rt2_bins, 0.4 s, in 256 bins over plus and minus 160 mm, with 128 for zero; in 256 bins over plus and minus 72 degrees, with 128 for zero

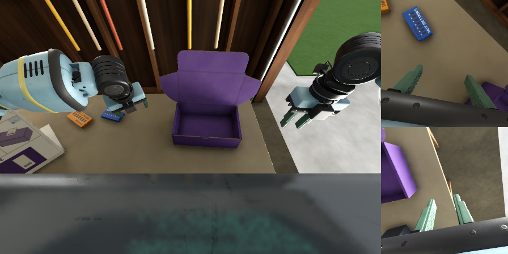R 383 -309 1033, 1 3 -100, -8 -100 -3, 36. L 485 211 980, 33 12 -94, 48 -88 5, 84. Base. Head 0 56. Camera 123 -1 1399, 56 0 -83, 0 -100 0

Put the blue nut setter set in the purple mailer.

0 128 128 128 128 128 128 172 155 193 125 118 146 170 60 128 128 128 128 128
